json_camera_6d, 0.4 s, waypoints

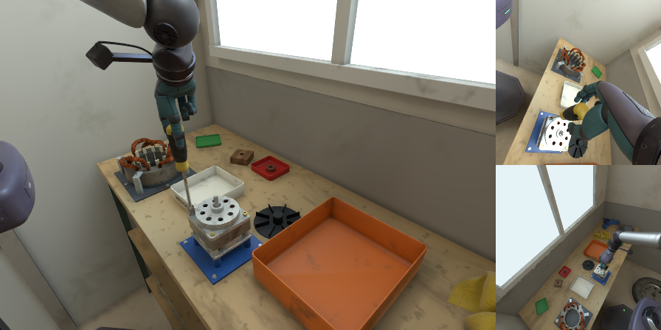R -144 -56 558, 9 88 46, -40 -39 83, 44, tips 14 17 124, 24 76 125, 6 76 125, -10 40 66, -21 39 59. Base. Camera 1360, -5 -86 -51
{"arm": {"position": [-0.144, -0.056, 0.558], "rotation": [-0.912, 0.259, -0.318, -0.400, -0.389, 0.830], "gripper": 0.044, "thumb": [0.014, 0.017, 0.124], "index": [0.024, 0.076, 0.125], "middle": [0.006, 0.076, 0.125], "ring": [-0.010, 0.040, 0.066], "little": [-0.021, 0.039, 0.059]}, "base": [0.000, 0.000, 0.000]}

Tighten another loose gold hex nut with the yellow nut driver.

{"arm": {"position": [-0.142, -0.050, 0.560], "rotation": [-0.434, 0.479, -0.763, -0.900, -0.188, 0.394], "gripper": 0.045, "thumb": [0.014, 0.017, 0.124], "index": [0.024, 0.076, 0.125], "middle": [0.006, 0.077, 0.125], "ring": [-0.010, 0.040, 0.066], "little": [-0.021, 0.039, 0.059]}, "base": [0.000, 0.000, 0.000]}
